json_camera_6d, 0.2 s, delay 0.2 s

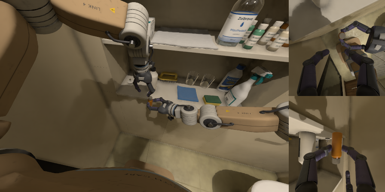R 39 38 583, -64 -18 75, -71 52 -48, 19, tips 0 -19 145, 0 17 146. L -3 -20 501, 6 60 79, 81 43 -39, 40, tips 0 28 146, 0 -28 147. Camera 524, 0 -67 -74
{"right": {"position": [0.039, 0.038, 0.583], "rotation": [0.303, 0.837, 0.456, -0.707, 0.518, -0.481], "gripper": 0.019, "thumb": [0.000, -0.019, 0.145], "index": [0.000, 0.017, 0.146]}, "left": {"position": [-0.003, -0.020, 0.501], "rotation": [0.577, -0.669, 0.468, 0.815, 0.431, -0.387], "gripper": 0.040, "thumb": [0.000, 0.028, 0.146], "index": [0.000, -0.028, 0.147]}}

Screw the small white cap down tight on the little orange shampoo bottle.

{"right": {"position": [0.093, 0.004, 0.615], "rotation": [0.260, 0.865, 0.430, -0.790, 0.447, -0.419], "gripper": 0.005, "thumb": [0.000, 0.013, 0.129], "index": [0.000, -0.029, 0.112]}, "left": {"position": [-0.022, -0.036, 0.484], "rotation": [0.495, -0.742, 0.452, 0.865, 0.373, -0.335], "gripper": 0.040, "thumb": [0.000, 0.029, 0.145], "index": [0.000, -0.028, 0.147]}}
